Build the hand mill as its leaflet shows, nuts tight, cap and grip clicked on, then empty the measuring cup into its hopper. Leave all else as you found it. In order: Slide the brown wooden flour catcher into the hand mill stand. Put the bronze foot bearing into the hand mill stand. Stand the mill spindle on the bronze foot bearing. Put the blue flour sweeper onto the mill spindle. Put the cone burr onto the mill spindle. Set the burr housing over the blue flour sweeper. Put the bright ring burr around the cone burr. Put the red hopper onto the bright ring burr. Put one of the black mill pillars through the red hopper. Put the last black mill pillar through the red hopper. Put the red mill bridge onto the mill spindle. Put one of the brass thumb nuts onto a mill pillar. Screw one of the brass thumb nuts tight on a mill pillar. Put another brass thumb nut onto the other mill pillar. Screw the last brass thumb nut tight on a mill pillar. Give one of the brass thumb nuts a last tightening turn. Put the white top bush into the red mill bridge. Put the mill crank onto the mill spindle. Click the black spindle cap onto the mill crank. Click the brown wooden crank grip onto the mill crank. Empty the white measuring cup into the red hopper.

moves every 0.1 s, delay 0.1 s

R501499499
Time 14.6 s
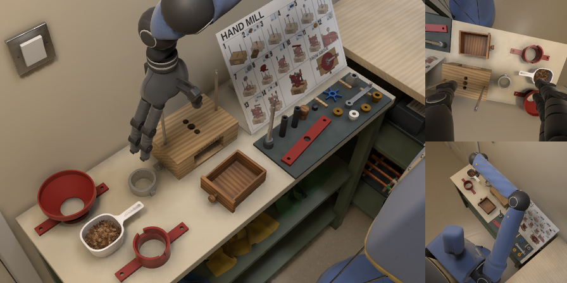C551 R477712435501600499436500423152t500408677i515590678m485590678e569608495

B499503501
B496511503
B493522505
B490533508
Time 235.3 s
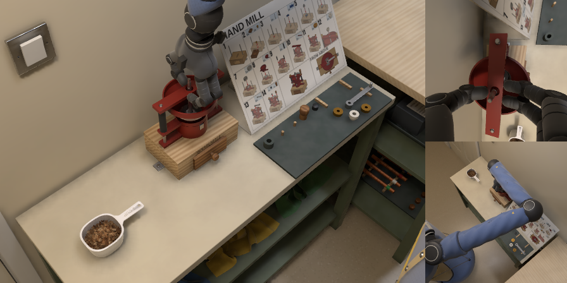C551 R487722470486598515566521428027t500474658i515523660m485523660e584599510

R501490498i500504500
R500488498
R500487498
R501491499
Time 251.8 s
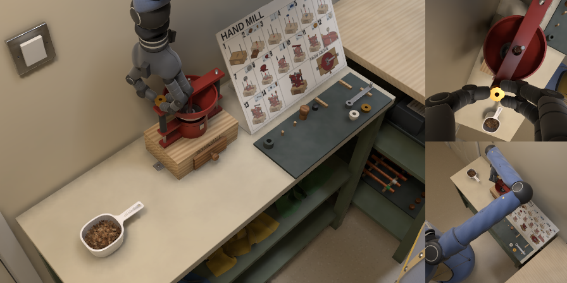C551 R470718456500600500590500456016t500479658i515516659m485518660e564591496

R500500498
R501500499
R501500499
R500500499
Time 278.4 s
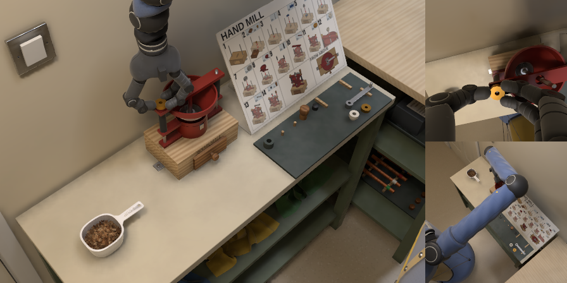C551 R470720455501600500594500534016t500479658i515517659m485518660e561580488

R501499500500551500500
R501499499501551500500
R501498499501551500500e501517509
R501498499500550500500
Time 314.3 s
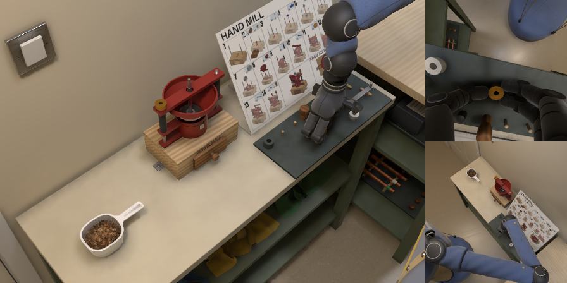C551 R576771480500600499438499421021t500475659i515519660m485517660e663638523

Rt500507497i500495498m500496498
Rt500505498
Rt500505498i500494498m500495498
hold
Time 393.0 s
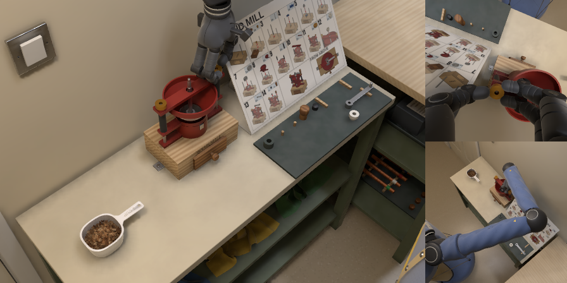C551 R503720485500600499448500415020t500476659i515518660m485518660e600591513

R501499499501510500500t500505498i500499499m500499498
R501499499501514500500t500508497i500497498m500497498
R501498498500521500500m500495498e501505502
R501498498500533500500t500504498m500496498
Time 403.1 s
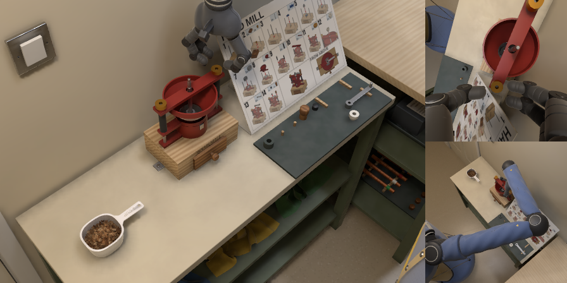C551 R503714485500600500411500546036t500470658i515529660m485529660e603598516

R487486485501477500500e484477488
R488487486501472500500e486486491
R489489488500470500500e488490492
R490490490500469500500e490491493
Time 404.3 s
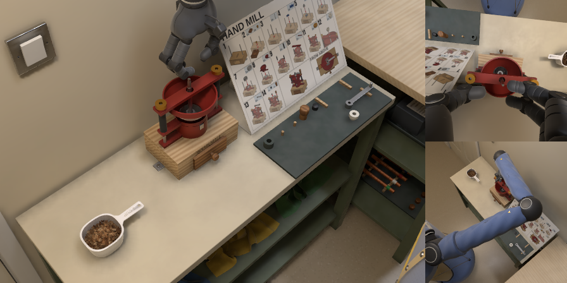C551 R490704473500600500433499426036t500470658i515529660m485529660e589582505

R493496492500469500500e491492492
R493497492500469500500
R493497493500468500500
R494497493501468500500
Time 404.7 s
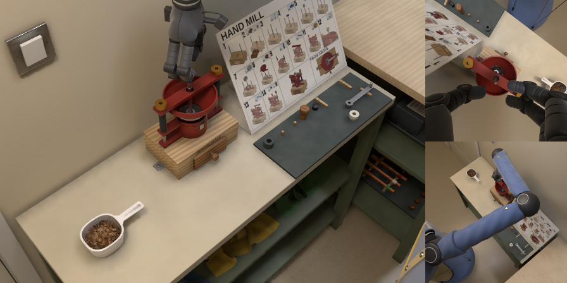C551 R486703470500600500475500403036t500470658i515529660m485529660e585578502

R494498493501469500500e491493492
R494499493500469500500e490493491
R493500493500469500500e492500496
R493500493500469500500e492504498
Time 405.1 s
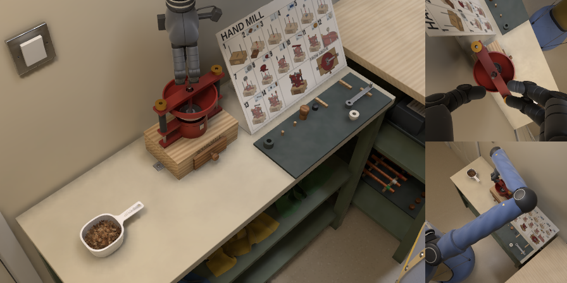C551 R484703468500600500522500403036t500470658i515529660m485529660e581574498

R494501493500468500500e490501495
R494502493501468500500e491506498
R493502492501469500500e492512502
R493503493500469500500
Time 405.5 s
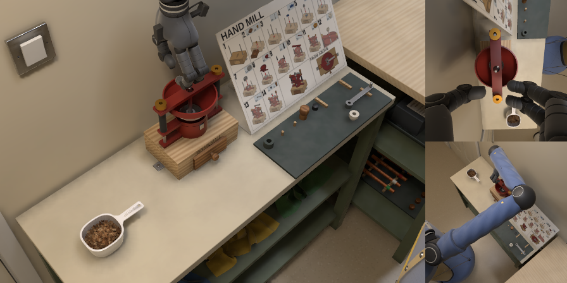C551 R481704465500600500565500424036t500470658i515529660m485529660e578574497

R493503493500468500500
R493503492500468500500
R493504491500469500500
R493505491501469500500e490510499
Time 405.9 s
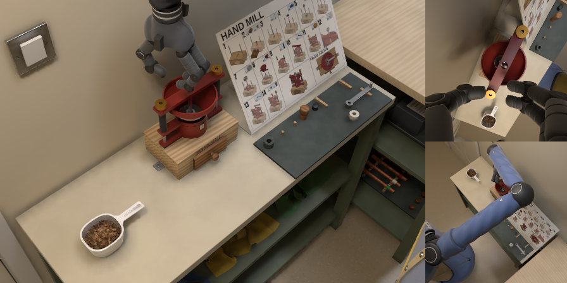C551 R477706463500600500593500462036t500470658i515529660m485529660e574575495

R492506491501469501500e490512500
R491507492500469500500e489506496
R491508491500469500500e486500491
R490509488500472500500
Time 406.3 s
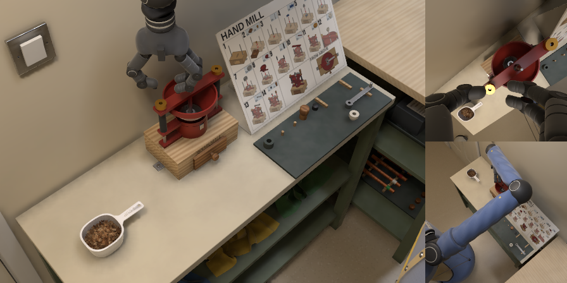C551 R474709460500600500600500508036t500470658i515529660m485529660e569577493

R490509488500481500500
R491508490500491501500
R495504494500497501500
hold
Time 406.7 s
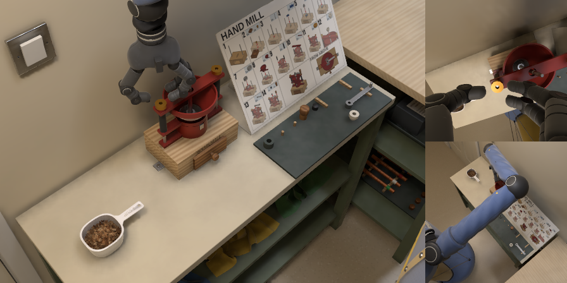C551 R469713455500600500595500532036t500470658i515529660m485529660e563578489

hold
hold
hold
R500506498
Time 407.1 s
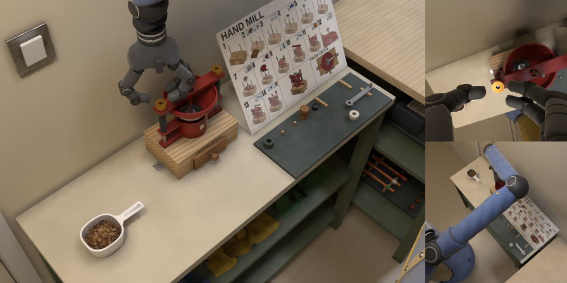C551 R469713455500600500595500532036t500470658i515529660m485529660e563578489

R501513498501500500500e495518506
R502515499e496526510
R503513499e497521508
R502507498e497511503
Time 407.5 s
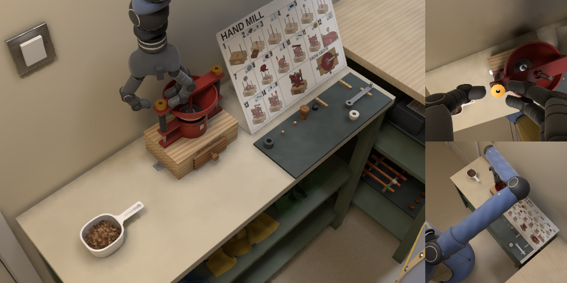C551 R470719455500600500595500532036t500470658i515529660m485529660e562583491

R501500498e497505500
hold
hold
R500499499t500503500i500496500m500496500
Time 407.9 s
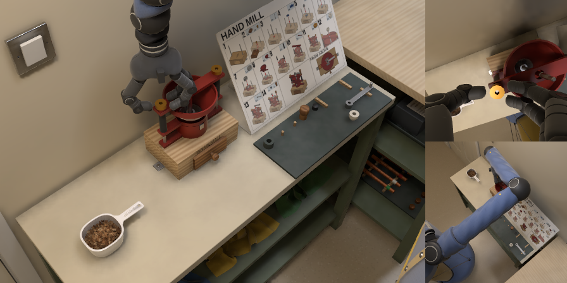C551 R470720455500600500595500532036t500470658i515529660m485529660e562585492

Rt500504500i500495500m500495500
Ri500495500m500495500
Rt500503500i500495500m500495500
Rt500503500i500495500m500495500
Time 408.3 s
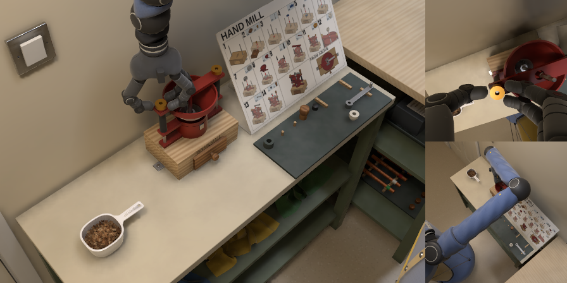C551 R470720455500600500595500532028t500474659i515524660m485524660e562586492

Rt500503500i500495500m500495500
Rt500503500i500495500m500495500
Rt500504500i500498500m500495500
Rt500501500i500500499m500500499
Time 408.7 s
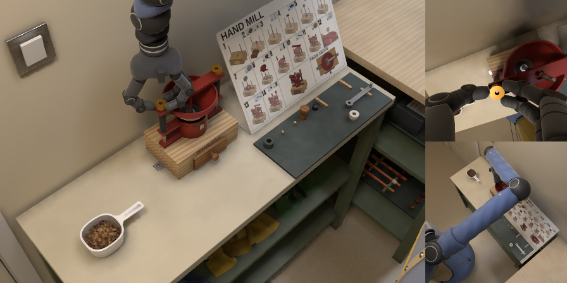C551 R470720455500600500595500532019t500477659i515519661m485519661e562586492

Rt500505497i500495497m500495497
Rt500510494i500489495m500490495
Rt500515491i500486493m500486493
hold
Rt500515492i500487494m500486494
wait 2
Rm500486493
R500498498500502499500
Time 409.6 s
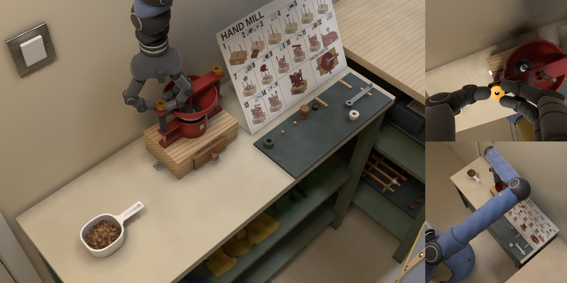C551 R470720455500600500595500532015t500480658i515517660m485517660e562586492

R500498499500511500500
R500498499501522500500
R501498499501527500500
R500498498500527500500
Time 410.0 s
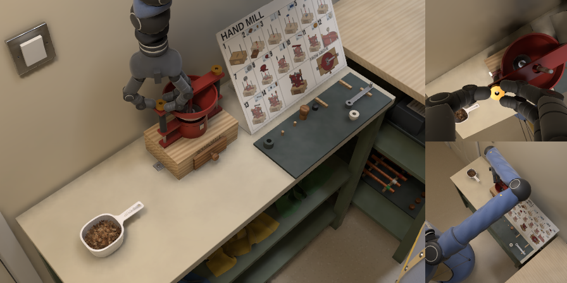C551 R470720456500600501599500511015t500480658i515516660m485517660e562587493

R501498499500521500500
R501498499500514500500
R500498498500510500500
R500498498500510500500
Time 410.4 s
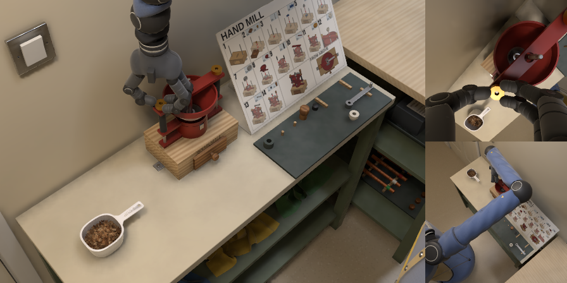C551 R470720456500600500599500484015t500480658i515516660m485517660e563591495

R500498498500510500500e499502500
R500498498500510500500
R500498498501510500500
R501499498501510500500
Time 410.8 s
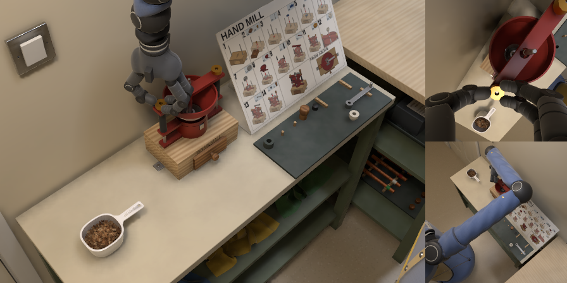C551 R470720456500600500596500471015t500480658i515516660m485518660e563591495

R500499499500498500500
hold
hold
hold
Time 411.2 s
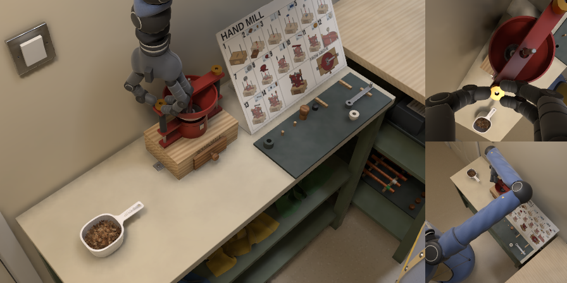C551 R470720456500600500596500472015t500480658i515516660m485518660e563591496

hold
R501499499500510500500
R501499499500519500500
R501498499500523500500
R501499499500523500500e499507502
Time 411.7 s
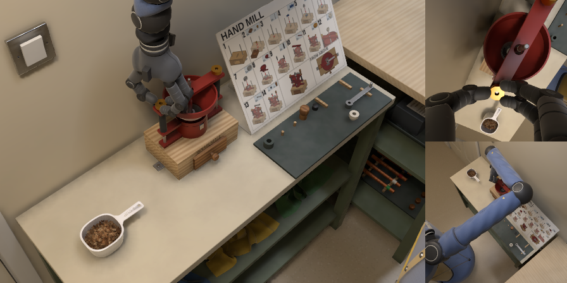C551 R470720456499600500590501455015t500480658i515515660m485518660e563593496

R501499499500523500500
R501499499500523500500t500514493m500484492
R501499499500523500500
R502499500500524500500
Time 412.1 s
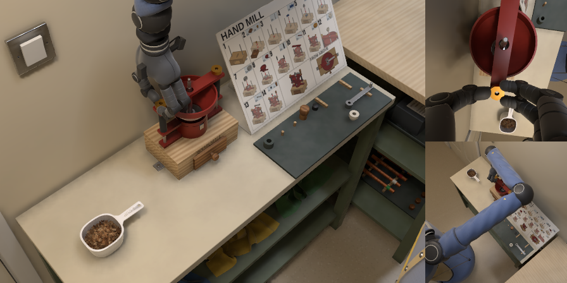C551 R470720456499600500570501429015t500480658i515515660m485518660e564595498

R502499499500524499500
R501499499500523499500e499505501
R501498498500523500500i500492495m500483491
R501498498500521500500
